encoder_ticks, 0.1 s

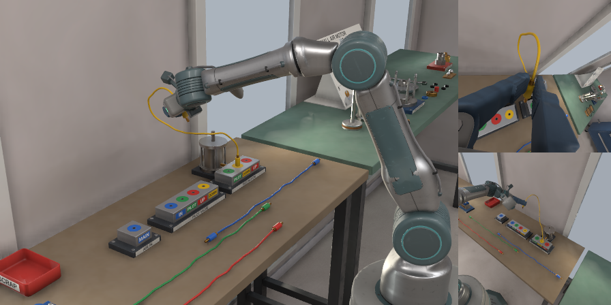R joints 3 18 92 -68 58 -108, 652 -225 1135, 36 -80 -48, -75 -55 37, 11. Torso joints 46. Camera 169 1268 1664, 21 -90 -39, -97 -23 0
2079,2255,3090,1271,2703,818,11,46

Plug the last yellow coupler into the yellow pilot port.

2076,2267,3153,1212,2720,913,7,46
